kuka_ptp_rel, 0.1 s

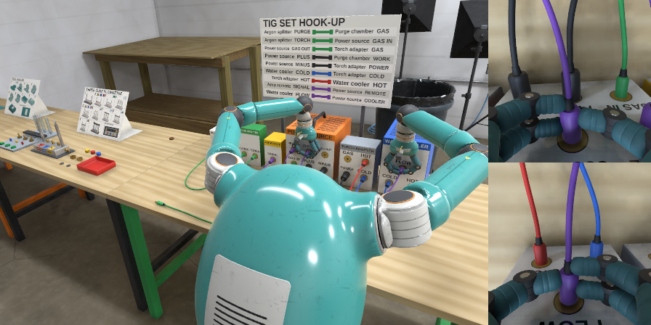R joints 110 52 -69 76 87 -91 -43, 628 -152 120, 13 1 -99, -2 100 0, 8, tips 0 -15 129, 12 9 131, -12 12 131. L joints 114 61 -80 77 95 -83 -54, 630 215 116, 13 -1 -99, 11 99 0, 9, tips 0 15 129, 12 -10 130, -12 -12 131. Torso joints 395. Base. Camera -608 -303 762, 74 50 -44, 53 -85 -7

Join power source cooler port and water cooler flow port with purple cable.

R: PTP_REL {A1 -0.24, A2 -0.10, A3 0.04, A4 -0.39, A5 -0.04, A6 0.40, A7 -0.36}
R: GRIP(0.0)
L: PTP_REL {A1 0.11, A2 -0.47, A3 -0.69, A4 -0.80, A5 0.34, A6 0.44, A7 -0.39}
L: GRIP(0.0)
L: SET_thumb({thumb_x 0.0, thumb_y -1.0, thumb_z -1.0})
L: SET_index({index_x 0.0, index_y 2.0, index_z -1.0})
L: SET_middle({middle_x 0.0, middle_y 1.0, middle_z -1.0})
SET_torso({t1 0.8})
